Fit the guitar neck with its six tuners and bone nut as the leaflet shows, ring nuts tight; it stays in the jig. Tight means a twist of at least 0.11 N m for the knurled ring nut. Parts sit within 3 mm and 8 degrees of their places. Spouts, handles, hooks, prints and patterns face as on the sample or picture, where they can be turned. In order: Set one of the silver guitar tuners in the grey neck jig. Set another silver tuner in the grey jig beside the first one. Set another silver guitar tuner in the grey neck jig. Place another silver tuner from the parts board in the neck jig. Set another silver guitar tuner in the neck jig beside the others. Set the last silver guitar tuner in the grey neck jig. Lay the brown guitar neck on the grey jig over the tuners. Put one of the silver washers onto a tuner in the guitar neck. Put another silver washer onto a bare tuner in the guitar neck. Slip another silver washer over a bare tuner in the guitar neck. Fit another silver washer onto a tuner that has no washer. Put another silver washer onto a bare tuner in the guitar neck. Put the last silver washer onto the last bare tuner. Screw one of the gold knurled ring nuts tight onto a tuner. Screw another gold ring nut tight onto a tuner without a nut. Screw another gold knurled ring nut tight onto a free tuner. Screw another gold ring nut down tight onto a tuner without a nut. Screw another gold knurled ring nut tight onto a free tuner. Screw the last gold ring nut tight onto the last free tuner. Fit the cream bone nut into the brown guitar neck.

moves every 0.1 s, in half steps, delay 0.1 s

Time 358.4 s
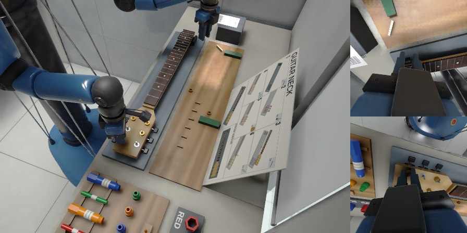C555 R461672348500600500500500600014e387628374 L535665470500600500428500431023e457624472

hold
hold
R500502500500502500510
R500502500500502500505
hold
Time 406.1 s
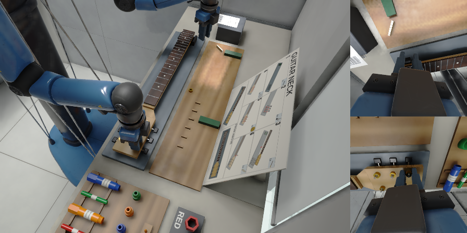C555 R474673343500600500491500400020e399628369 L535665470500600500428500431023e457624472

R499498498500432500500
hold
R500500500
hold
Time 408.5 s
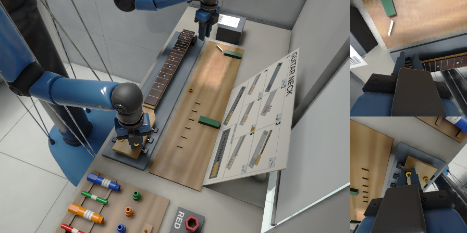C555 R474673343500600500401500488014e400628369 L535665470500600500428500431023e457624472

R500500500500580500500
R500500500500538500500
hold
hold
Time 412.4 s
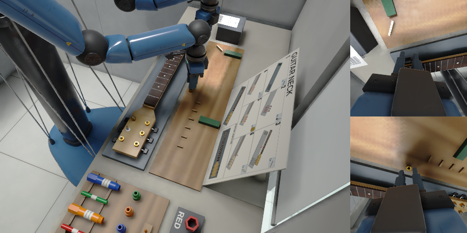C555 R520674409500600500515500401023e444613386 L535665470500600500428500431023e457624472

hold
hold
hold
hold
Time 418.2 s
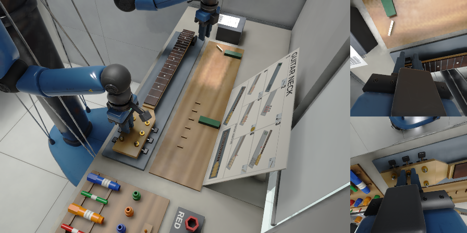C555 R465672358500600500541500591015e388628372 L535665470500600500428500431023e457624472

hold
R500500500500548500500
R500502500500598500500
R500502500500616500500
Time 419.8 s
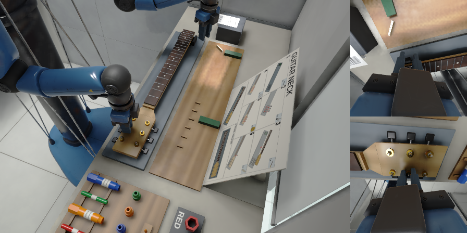C555 R465673358499600500478500402015e388628372 L535665470500600500428500431023e457624472

R500502500500618500500
R500502500500618500500
R500500500500618500500
R500500500500618500500
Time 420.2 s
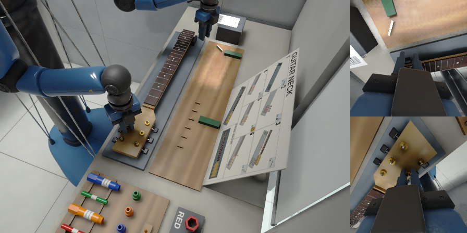C555 R465673358500600500410500457015e388628372 L535665470500600500428500431023e457624472

R499502498499616498500
R499502498499616498500
R499502498500616500500
R500502500500616500500
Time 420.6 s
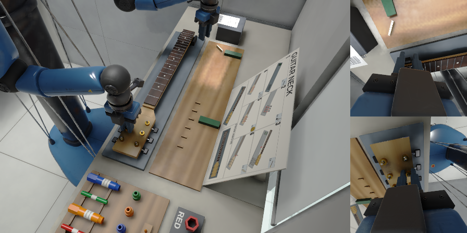C555 R465673358500600500410500543015e388628372 L535665470500600500428500431023e457624472

R500502500500618500500
R500502500500618500500
R499500498500608500500
R500500500500566500500
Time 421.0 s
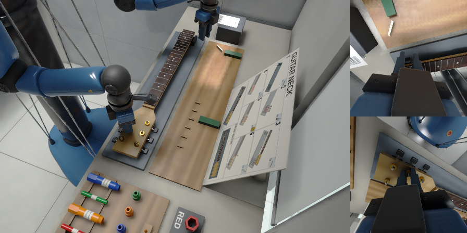C555 R465673358500600500477500597015e388628372 L535665470500600500428500431023e457624472

R500500500500524500500
hold
hold
R500500500500500500510
R500500500500500500505
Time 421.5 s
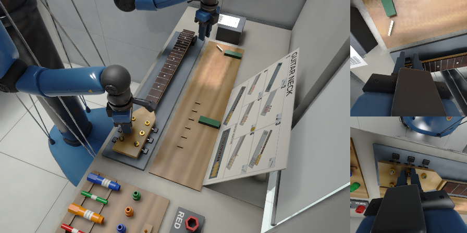C555 R465673358500600500496500600015e388628372 L535665470500600500428500431023e457624472

hold
hold
R500500500500490500500
R498500501500450500500
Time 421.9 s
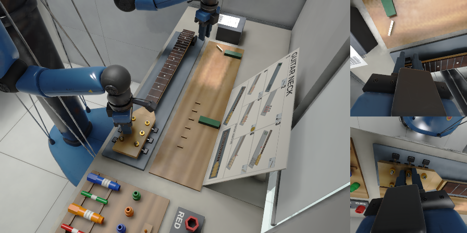C555 R465673358500600500495500600020e388628372 L535665470500600500428500431023e457624472

R498498501500406500500
R500498500500388500500
R500498500500384500500
R500500500500382500500
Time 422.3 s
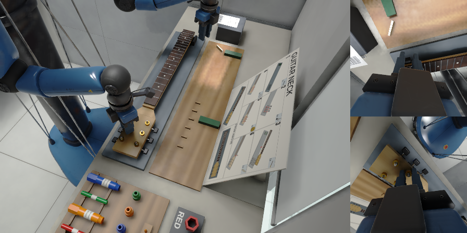C555 R465673358500600500432500574020e388628372 L535665470500600500428500431023e457624472

R500500500500382500500
R500500500500384500500
R500498500500384500500
R500500500500382500500
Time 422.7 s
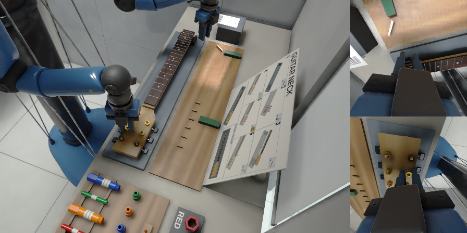C555 R465673358500600500400500493020e388628372 L535665470500600500428500431023e457624472

R500500500500382500500
R499500498500384500500
R499498498500384500500
R498498501500382500500
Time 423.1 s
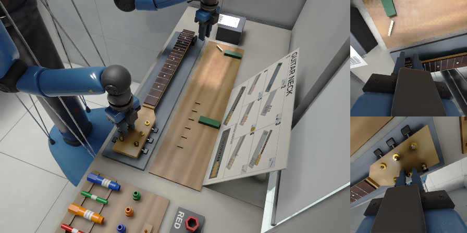C555 R465673357500600500443500418020e388628372 L535665470500600500428500431023e457624472

R498500501500382500500
R500500500500384500500
R500500500500384500500
R500500500500382500500
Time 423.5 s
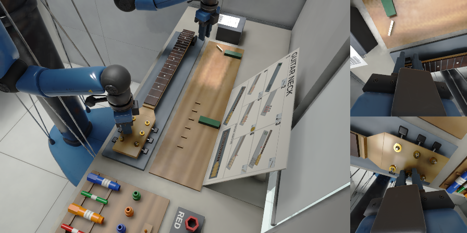C555 R465673358500600500529500404020e388628372 L535665470500600500428500431023e457624472

R500500500500384500500
R500498500500384500500
R500498500500382500500
R500500500500382500500
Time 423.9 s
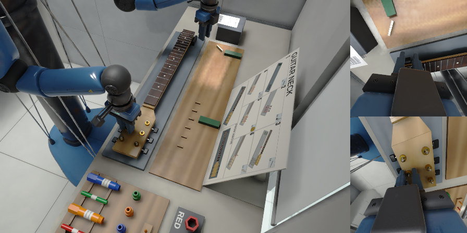C555 R465672358500600500593500463020e388628372 L535665470500600500428500431023e457624472

R500500500500384500500
R500500500499384498500
R500500500499382498500
R500500500500382500500
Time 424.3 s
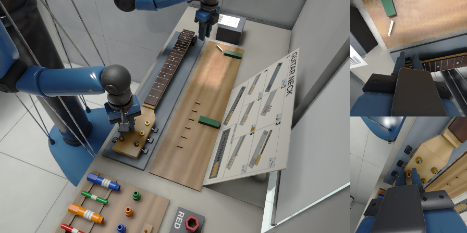C555 R465673358500600500587500549020e388628372 L535665470500600500428500431023e457624472

R500498500500392500500
R500498500500434500500
R500500500500476500500
hold
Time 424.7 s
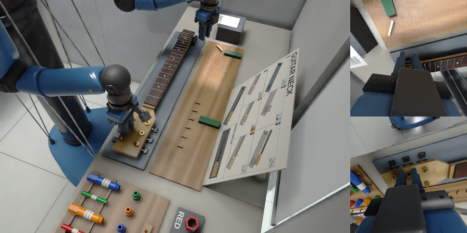C555 R465672358500600500541500591020e388628372 L535665470500600500428500431023e457624472

hold
R498500501500502500480
hold
hold
hold
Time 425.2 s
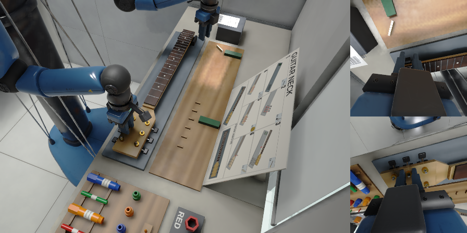C555 R465673358500600500540500591020e388628372 L535665470500600500428500431023e457624472

hold
hold
R500498500500508500500
R500500500500550500500
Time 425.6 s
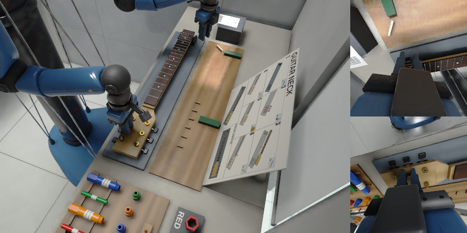C555 R465673358500600500541500591014e388628372 L535665470500600500428500431023e457624472

R500500500500594500500
R500500500500612500500
R500500500500616500500
R500500500500616500500
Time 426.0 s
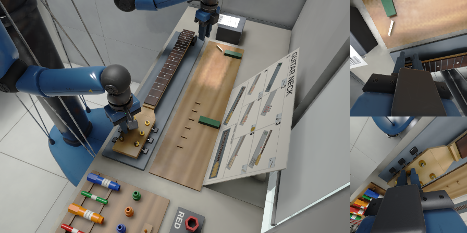C555 R465673358500600500585500553014e388628372 L535665470500600500428500431023e457624472

R500500500500616500500
R500500500500618500500
R499500498500618500500
R499500498500616500500
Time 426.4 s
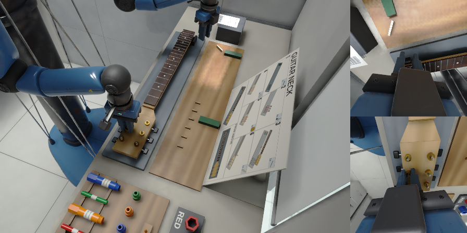C555 R465673358500600500594500467014e388628372 L535665470500600500428500431023e457624472

R500500500500616500500
R500500500500618500500
R500500500500618500500
R500500500500618500500
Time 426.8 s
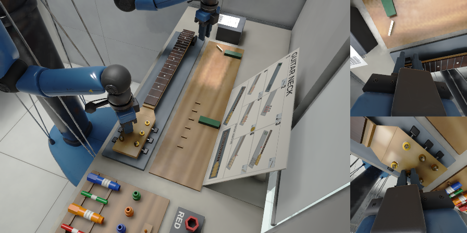C555 R465673358500600500522500402014e388628372 L535665470500600500428500431023e457624472

R500500500500616500500
R498500501500616500500
R498500501500618500500
R500500500500618500500
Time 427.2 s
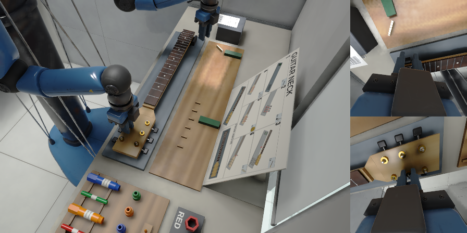C555 R465673358500600500447500415014e388628372 L535665470500600500428500431023e457624472

R500500500500616500500
R500500500500616500500
R500500500500618500500
R500500500500618500500
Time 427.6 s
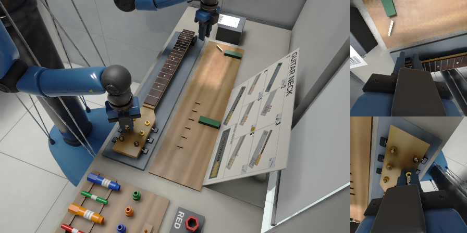C555 R465673358500600500401500488014e388628372 L535665470500600500428500431023e457624472

R500500500500618500500
R500500500499616498500
R500500500499616498500
R500500500500618500500
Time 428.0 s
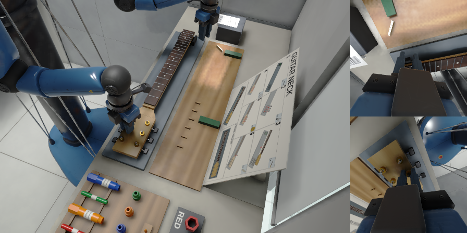C555 R465673358500600500429500570014e388628372 L535665470500600500428500431023e457624472

R500500500500610500500
R500500500500568500500
hold
hold
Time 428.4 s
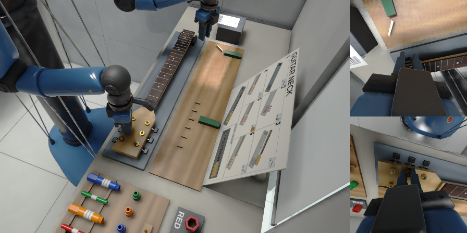C555 R465673358500600500495500600014e388628372 L535665470500600500428500431023e457624472

R500500500500500500500
R500500500500500500510
R500500500500500500505
hold
hold
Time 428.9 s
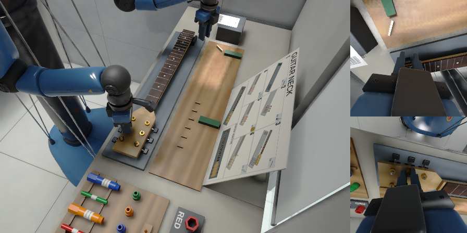C555 R465673358500600500496500600021e388628372 L535665470500600500428500431023e457624472

R500500500500492500500
R500498500500450500500
R500498500500406500500
R500498500500388500500
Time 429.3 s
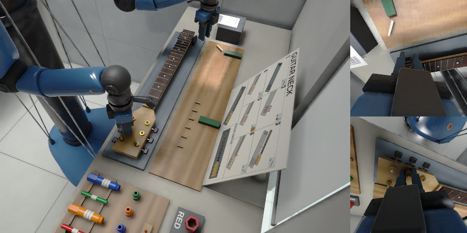C555 R465673358500600500470500595019e388628372 L535665470500600500428500431023e457624472

R500500500500384500500
R500500500500382500500
R500500500500382500500
R498500501500382500500
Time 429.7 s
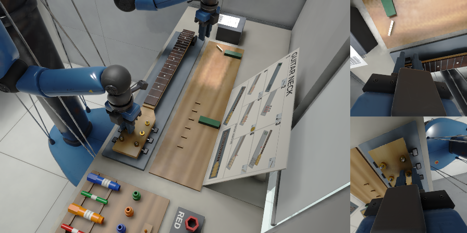C555 R465673358500600500407500537019e388628372 L535665470500600500428500431023e457624472

R498500501500382500500
R500498500500384500500
R500498500500384500500
R500500500500384500500
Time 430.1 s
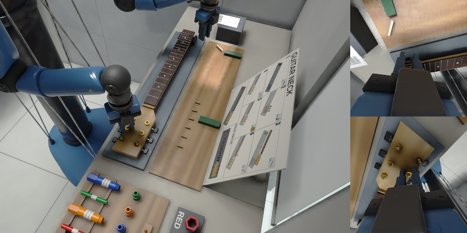C555 R465673358500600500413500450019e388628372 L535665470500600500428500431023e457624472

R500500500500382500500
R500500500500382500500
R500500500500382500500
R500500500500384500500
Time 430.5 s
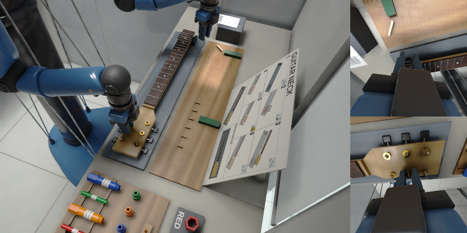C555 R465673358500600500485500401019e388628372 L535665470500600500428500431023e457624472

R500500500500384500500
R500500500500382500500
R500498500500382500500
R500498500500384500500
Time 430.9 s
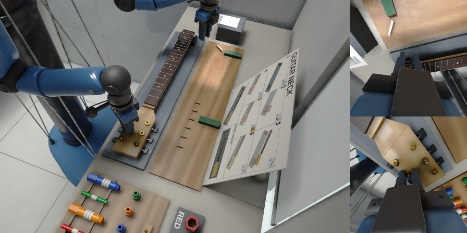C555 R465673358500600500568500427019e388628372 L535665470500600500428500431023e457624472

R500500500500384500500
R500500500500384500500
R500500500499382498500
R498500501499382498500
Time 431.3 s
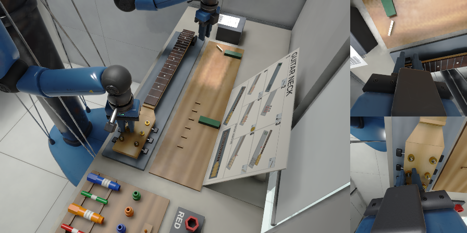C555 R465673358500600500600500507019e388628372 L535665470500600500428500431023e457624472

R497500499500384500500
R499498498500384500500
R500498500500390500500
R500500500500432500500
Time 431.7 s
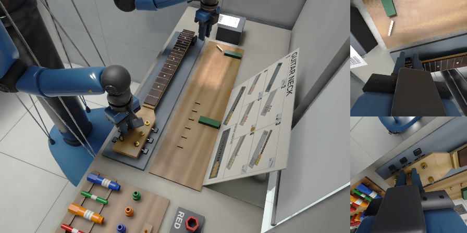C555 R465673357500600500558500582019e388628372 L535665470500600500428500431023e457624472

R500500500500478500500
hold
hold
R500500500500500500481
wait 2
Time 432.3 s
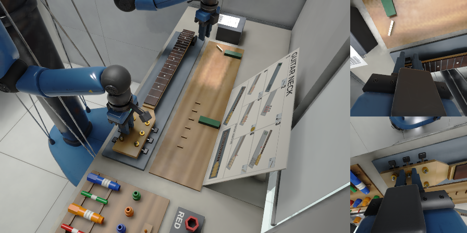C555 R465673357500600500540500592019e388628372 L535665470500600500428500431023e457624472

hold
hold
hold
R500500500500528500500
R500500500500574500500
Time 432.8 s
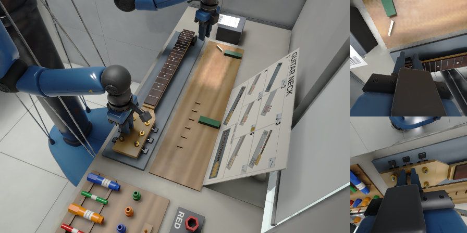C555 R465673358500600500543500590015e388628372 L535665470500600500428500431023e457624472

R500500500500606500500
R500500500500616500500
R500500500500616500500
R500500500500616500500
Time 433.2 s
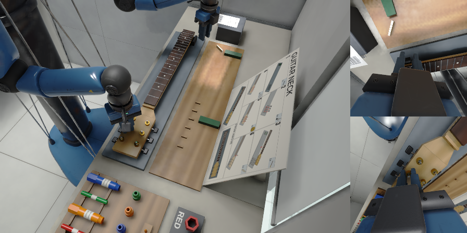C555 R465673358500600500594500533015e388628372 L535665470500600500428500431023e457624472

R500500500500618500500
R500500500500618500500
R500500500500618500500
R500500500500616500500
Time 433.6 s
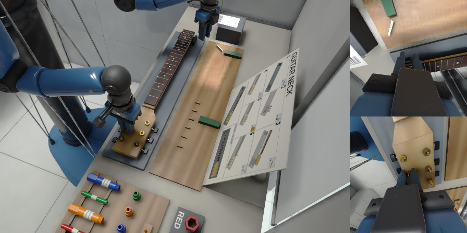C555 R465673358500600500584500446015e388628372 L535665470500600500428500431023e457624472

R500500500500616500500
R500500500500616500500
R500500500500616500500
R500500500500618500500
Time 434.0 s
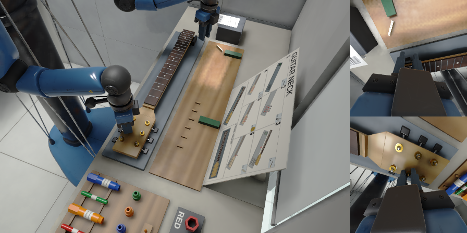C555 R465673358500600500511500401015e388628372 L535665470500600500428500431023e457624472

R500500500500618500500
R500500500500616500500
R500500500500616500500
R500500500500616500500
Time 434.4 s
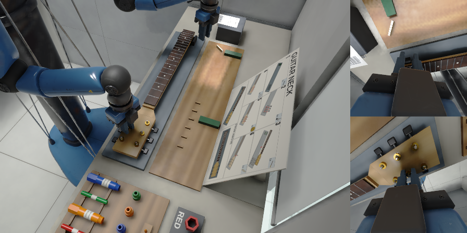C555 R465673358500600500429500429015e388628372 L535665470500600500428500431023e457624472

R500500500500618500500
R500500500500618500500
R500500500500616500500
R500500500500616500500
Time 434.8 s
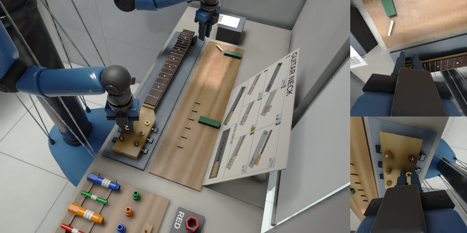C555 R465673358500600500401500511015e388628372 L535665470500600500428500431023e457624472

R500500500500618500500
R500500500500618500500
R500500500500616500500
R500500500500618500500
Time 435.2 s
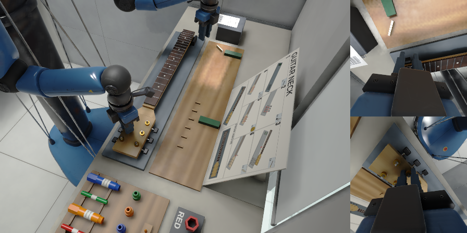C555 R465673358500600500447500585015e388628372 L535665470500600500428500431023e457624472

R500500500500590500500
R500500500500542500500
hold
hold
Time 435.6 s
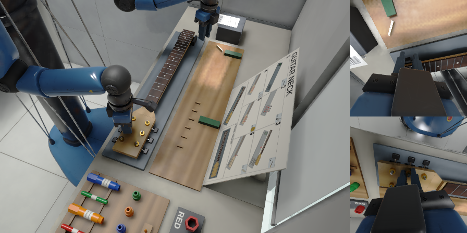C555 R465673358500600500496500600015e388628372 L535665470500600500428500431023e457624472

R500500500500500500510
R500500500500500500505
hold
hold
hold
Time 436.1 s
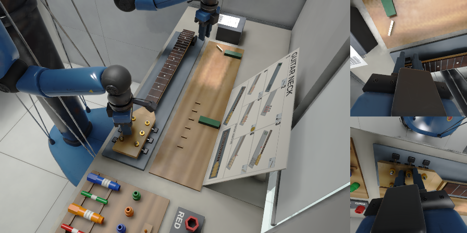C555 R465673358500600500496500600025e388628372 L535665470500600500428500431023e457624472

hold
R500500500500492500500
R500500500500450500500
R500498500500406500500
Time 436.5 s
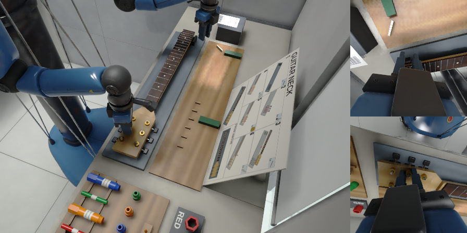C555 R465673358500600500488500599020e388628372 L535665470500600500428500431023e457624472

R498498501502388499500
R498500501502384499500
R500500500500384500500
R500500500500384500500
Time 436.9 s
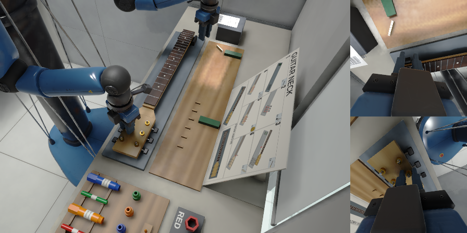C555 R465673358500600500418500557020e388628372 L535665470500600500428500431023e457624472

R500498500500382500500
R500498500500382500500
R500500500500384500500
R500500500500384500500
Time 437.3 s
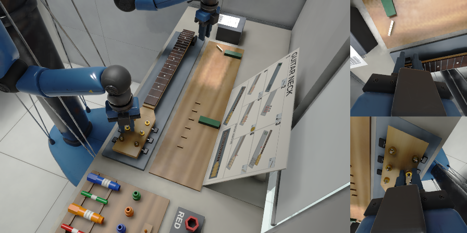C555 R465673358500600500408500461020e388628372 L535665470500600500428500431023e457624472

R500500500500384500500
R500500500500384500500
R500500500500382500500
R500500500500382500500
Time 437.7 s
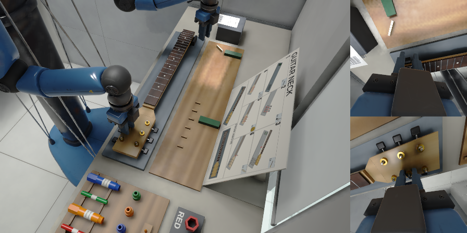C555 R465673358500600500463500407020e388628372 L535665470500600500428500431023e457624472

R500498500500384500500
R500498500500392500500
R500500500500434500500
R498500501500478500500
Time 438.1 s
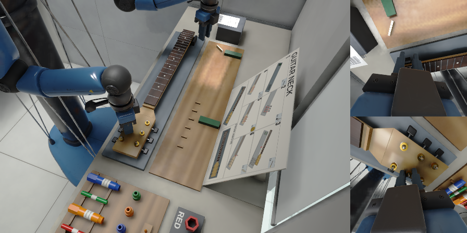C555 R465673358500600500542500409020e388628372 L535665470500600500428500431023e457624472

R498500501500496500500
hold
R499500498500500500480
hold
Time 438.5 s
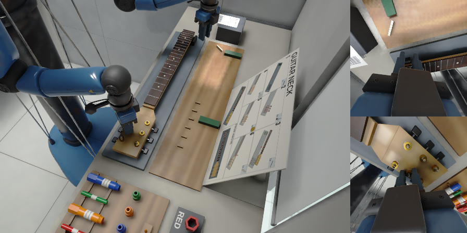C555 R465673358500600500546500411020e388628372 L535665470500600500428500431023e457624472

hold
hold
hold
hold
